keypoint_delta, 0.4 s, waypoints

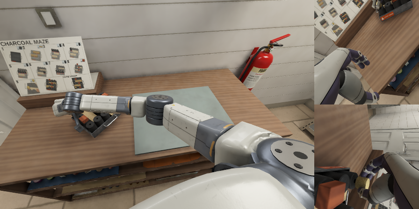R -443 500 409, -17 73 66, -96 2 -27, 21, tips 15 27 124, 24 63 125, 7 64 126, -10 43 56, -22 41 51. L -680 419 65, 0 100 0, -18 0 -98, 65, tips 15 -6 124, 24 -87 126, 7 -87 126, -10 -40 66, -21 -39 59. Base. Head -26 48. Camera 606, 0 74 67, 100 0 0

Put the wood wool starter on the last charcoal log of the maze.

R499510500488502495515502502t502521493i499492498m499488495r500500500l501500501 L500500500500501495499501504t500501500i500499500m500499500l499500500 B500499500 E501500
